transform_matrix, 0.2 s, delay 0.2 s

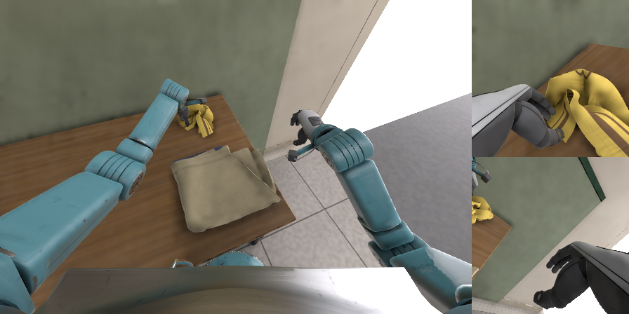R 518 -197 937, 42 0 -91, 91 1 42, 50, tips 15 14 125, 21 79 125, 4 80 125. L 690 223 834, 0 0 -100, -89 -46 0, 30, tips 15 -24 124, 21 -69 125, 4 -70 125. Base. Head 0 55. Camera 155 0 1314, 57 0 -82, 0 -100 0
right matrix: -0.004 0.907 0.420 0.518 1.000 0.005 -0.002 -0.197 -0.004 0.420 -0.907 0.937; gripper: 0.050; thumb: 0.015 0.014 0.125; index: 0.021 0.079 0.125; middle: 0.004 0.080 0.125
left matrix: 0.463 -0.886 -0.002 0.690 -0.886 -0.463 -0.001 0.223 0.000 0.002 -1.000 0.834; gripper: 0.030; thumb: 0.015 -0.024 0.124; index: 0.021 -0.069 0.125; middle: 0.004 -0.070 0.125
base: 0.000 0.000 0.000
head: -0.001 0.960

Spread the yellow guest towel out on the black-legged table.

right middle: 0.004 0.079 0.125
left matrix: 0.469 -0.883 -0.001 0.691 -0.883 -0.469 0.001 0.224 -0.001 0.001 -1.000 0.821; thumb: 0.016 -0.024 0.124; index: 0.021 -0.070 0.125
